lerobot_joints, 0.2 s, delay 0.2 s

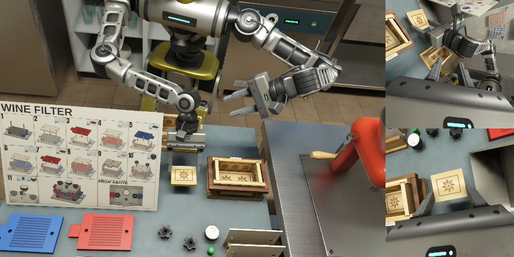R joints 79 -8 -88 72 -130 75 68, 511 152 65, 50 16 -85, 27 -96 -2, 74. L joints 53 73 -30 107 -52 82 15, 396 238 258, 9 -78 -61, -38 -60 71, 36. Torso joints 404. Base. Camera 1053 222 883, -65 -8 -76, -25 96 12
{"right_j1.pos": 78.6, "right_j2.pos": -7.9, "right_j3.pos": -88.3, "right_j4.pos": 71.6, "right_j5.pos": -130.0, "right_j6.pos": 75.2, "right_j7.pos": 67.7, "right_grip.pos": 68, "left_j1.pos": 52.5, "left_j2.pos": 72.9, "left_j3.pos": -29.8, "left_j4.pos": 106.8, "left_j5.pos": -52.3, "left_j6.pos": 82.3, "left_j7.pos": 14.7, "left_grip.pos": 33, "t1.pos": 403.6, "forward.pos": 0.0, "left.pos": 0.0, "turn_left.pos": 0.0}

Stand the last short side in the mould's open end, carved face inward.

{"right_j1.pos": 80.1, "right_j2.pos": 1.7, "right_j3.pos": -84.9, "right_j4.pos": 94.2, "right_j5.pos": -130.3, "right_j6.pos": 73.3, "right_j7.pos": 68.0, "right_grip.pos": 59, "left_j1.pos": 52.5, "left_j2.pos": 72.9, "left_j3.pos": -29.8, "left_j4.pos": 106.8, "left_j5.pos": -52.4, "left_j6.pos": 82.4, "left_j7.pos": 14.8, "left_grip.pos": 33, "t1.pos": 403.6, "forward.pos": -0.1, "left.pos": 0.0, "turn_left.pos": 0.0}
